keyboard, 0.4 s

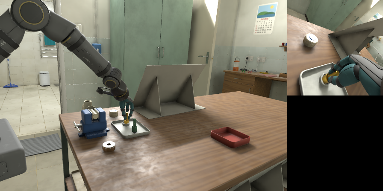R -65 305 799, 0 100 0, 54 0 84, 4, tips 12 32 105, 21 47 106, 5 49 105. Base. Camera 350, 1 25 97, 100 -4 0

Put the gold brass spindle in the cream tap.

> a2 r27 s1 q2 x4 index -1 -1 0 middle 0 -1 -1
